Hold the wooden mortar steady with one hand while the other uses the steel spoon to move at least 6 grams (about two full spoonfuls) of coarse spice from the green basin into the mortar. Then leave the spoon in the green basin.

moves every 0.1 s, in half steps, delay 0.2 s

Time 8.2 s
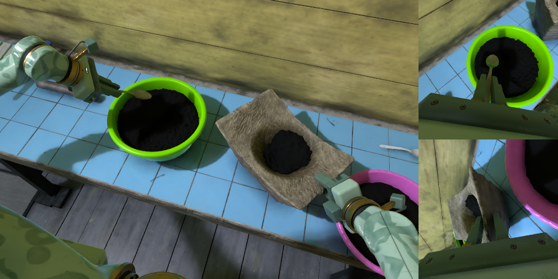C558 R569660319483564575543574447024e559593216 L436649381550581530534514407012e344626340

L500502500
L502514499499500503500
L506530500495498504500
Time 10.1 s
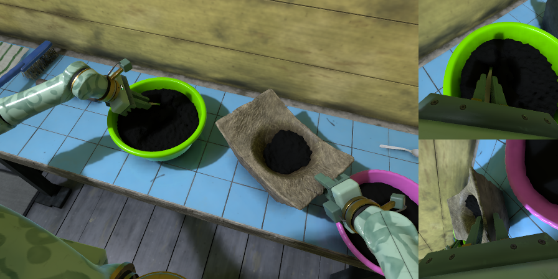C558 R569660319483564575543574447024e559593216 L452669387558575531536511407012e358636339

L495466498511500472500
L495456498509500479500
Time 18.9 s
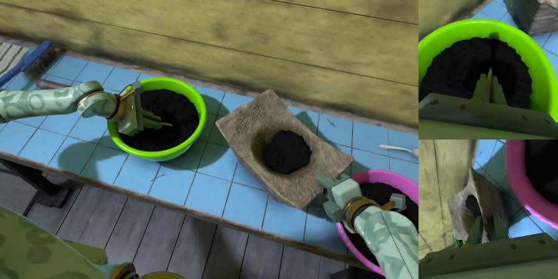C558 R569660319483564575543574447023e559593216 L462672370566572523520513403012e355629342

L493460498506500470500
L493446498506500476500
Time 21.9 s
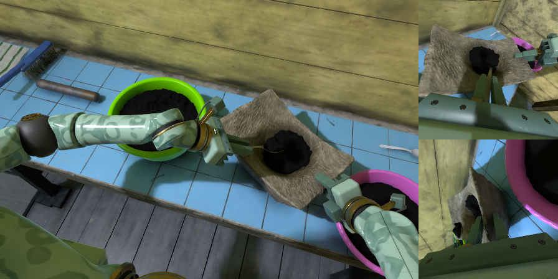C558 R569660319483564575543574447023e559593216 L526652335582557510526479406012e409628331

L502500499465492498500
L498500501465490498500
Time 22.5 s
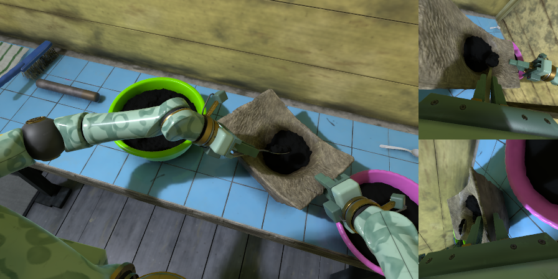C558 R569660319483564575543574447023e559593216 L527653335582557496534446423012e411628330

L500498500463492499500
L500498500464490501500
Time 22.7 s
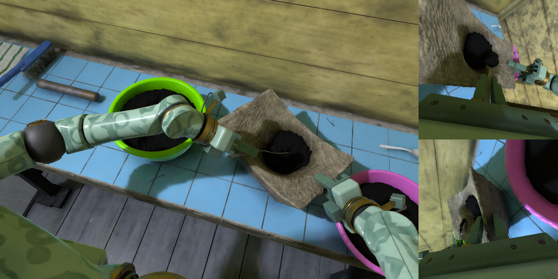C558 R569660319483564575543574447023e559593216 L527653335582556490537433435012e411630328

L499500498466490500500
L500498500467492497500
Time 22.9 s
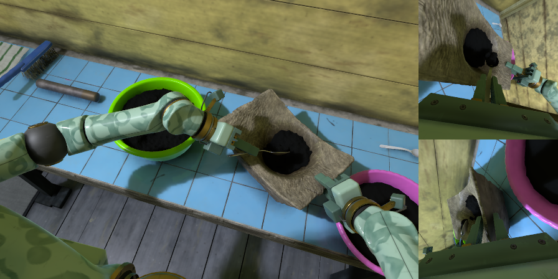C558 R569660319483564575543574447023e559593216 L527652335583555486539427444012e412631328

L500498500468492499500
L501498497475494501500
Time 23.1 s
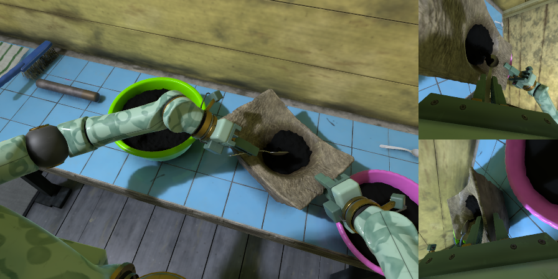C558 R569660319483564575543574447023e559593216 L527652335584552481541419458012e412632326

L499498498485496499500
L498498501493498498500
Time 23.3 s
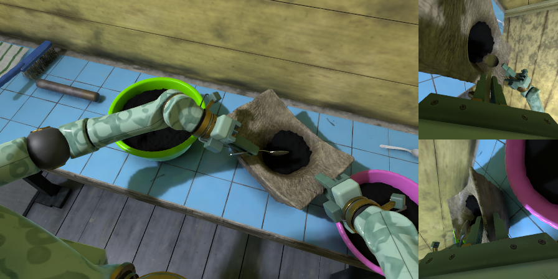C558 R569660319483564575543574447023e559593216 L528652335584550479542416466012e413632326

hold
hold
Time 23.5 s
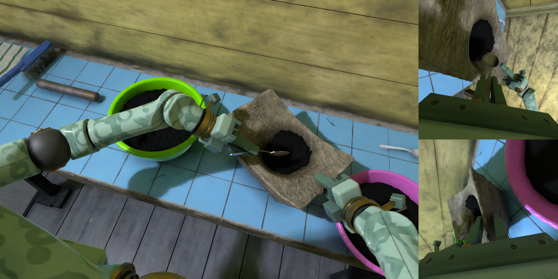C558 R569660319483564575543574447023e559593216 L528652335584549477542414471012e413633325

hold
hold
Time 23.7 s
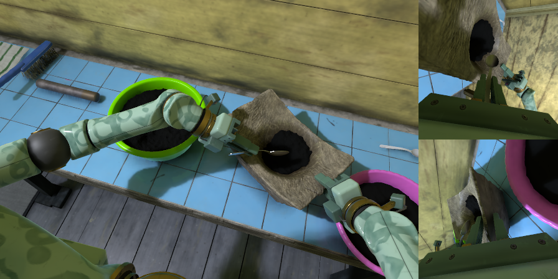C558 R569660319483564575543574447023e559593216 L528652335584549477542414471012e413633325

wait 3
L489490504505502502500
L474482510513504506500
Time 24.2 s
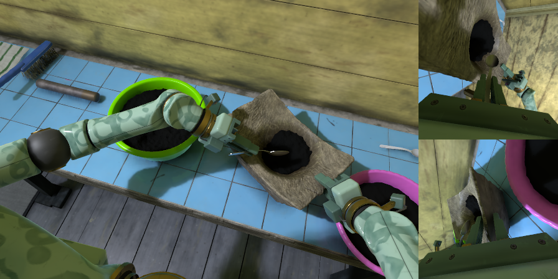C558 R569660319483564575543574447023e559593216 L528652335584549477542414471012e413633325

L459474515520506508500
L446468522527510509500
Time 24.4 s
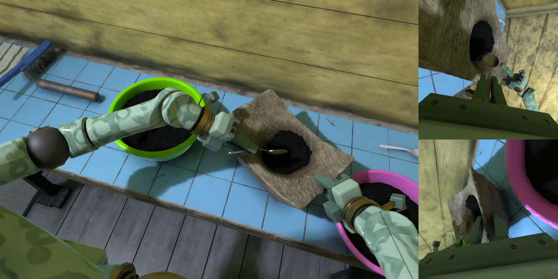C558 R569660319483564575543574447023e559593216 L526651336583551478543415468012e412632326

L440462527530510512500
L437462526532512512500
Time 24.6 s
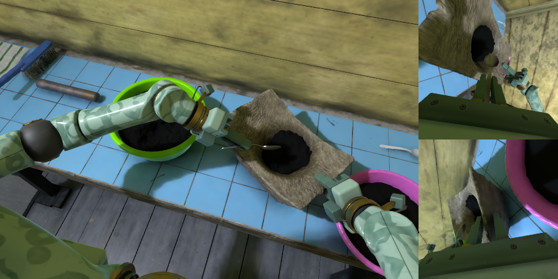C558 R569660319483563575543574447023e559593216 L521648338581555481544420460012e408631330

L431468526532512512500
L423474529531512514500
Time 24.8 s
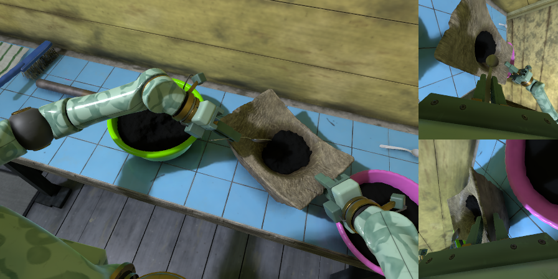C558 R569660319483563575543574447023e559593216 L514644341578560485546427449012e403627335

L415480530531512514500
L411488529531512514500
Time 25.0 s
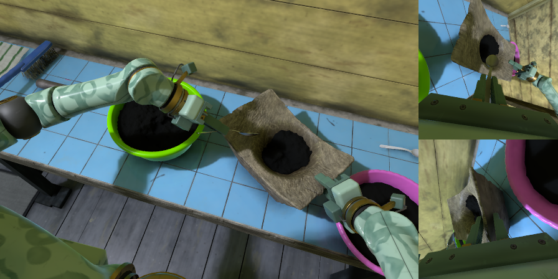C558 R569660319483563575543574447023e559593216 L504640345574567490547439436012e394621342

L404494529532512516500
L402496530532512516500
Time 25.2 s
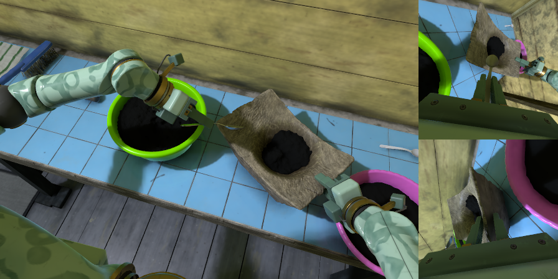C558 R569660319483563575543574447023e559593216 L495639348570571495546449427012e386617346

L400496531531512514500
L400496531531512514500
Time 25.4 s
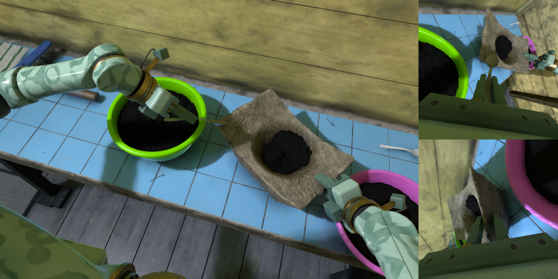C558 R569660319483563575543574447023e559593216 L484639351566575501546461420012e377614348

L399500531531512514500
L397506534529512515500
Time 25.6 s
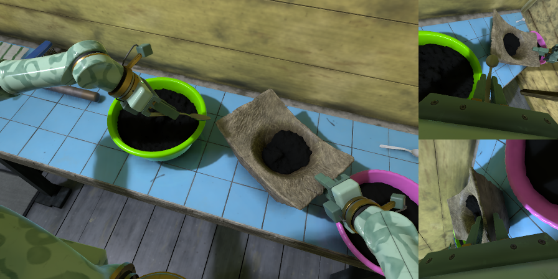C558 R569660319483563575543574447023e559593216 L476639354564577506544470415012e373612349

L397514534526510514500
L399520531522508513500
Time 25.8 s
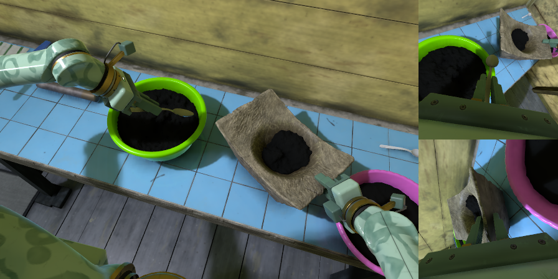C558 R569660319483563575543574447023e559593216 L465639358560579513542482411012e363609349

L400528531519508512500
L403532532519508512500
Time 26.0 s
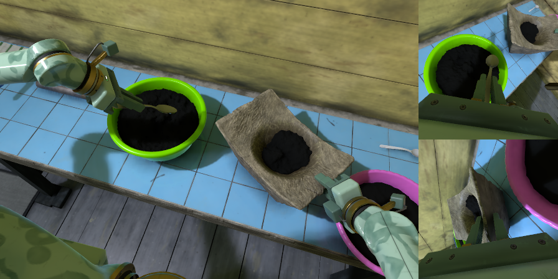C558 R569660319483563575543574447023e559593216 L451641362556580519539495408012e349607347

L407540531517506511500
L416546527515504511500
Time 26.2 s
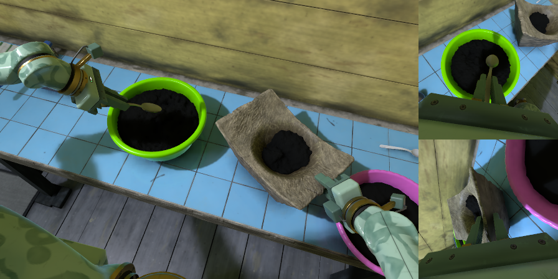C558 R569660319483563575543574447023e559593216 L440645366553581523536504407012e340607344

L449558519509504512500
L487564511500502513500
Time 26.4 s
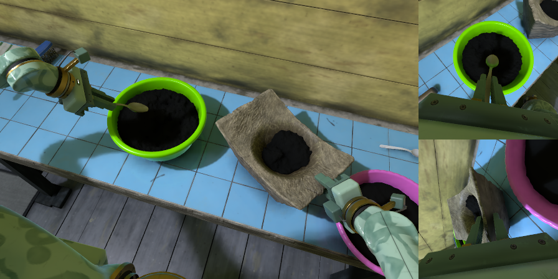C558 R569660319483563575543574447023e559593216 L433649368552582526534508406012e336607343

L515550511497500514500
L530530512495500515500
